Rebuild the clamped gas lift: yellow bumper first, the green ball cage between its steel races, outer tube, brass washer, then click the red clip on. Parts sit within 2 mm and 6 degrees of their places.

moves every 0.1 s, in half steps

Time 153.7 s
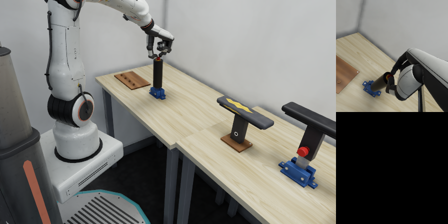C533 R494622559503600503575495566001t525550655i526582658m509564589r485561580l469559572e430531441

R501518497
R501522497
R501524497
R502528499
R502530499
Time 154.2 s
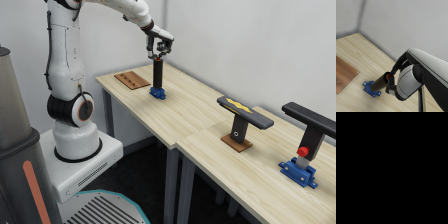C533 R494623559504600504575494566002t524550654i526582657m509563589r486561580l469559572e430531441

R502532499
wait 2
R502526499t503526487i505475485m500501499l500501500
R501520497t502522490i504478488r499500499
R499512498t502520491i503481489
R500506500t502518492i503482490l501500500
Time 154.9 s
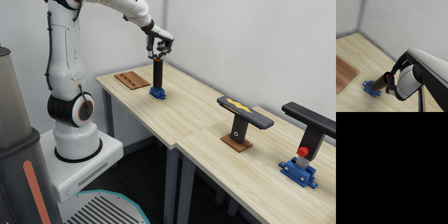C533 R494623559503600504575495566002t524550654i525582657m509564588r485561579l468560572e430531441

R501502497t502517493i503483491
R501498497t502516493i503484492
R501496497t502515493i503485492
R501496497m500500501
Rt502514493i503486492
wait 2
Rt500507497i501493496
Rt499500500i499500500l500500501
Rt500499500i500501500l500500501
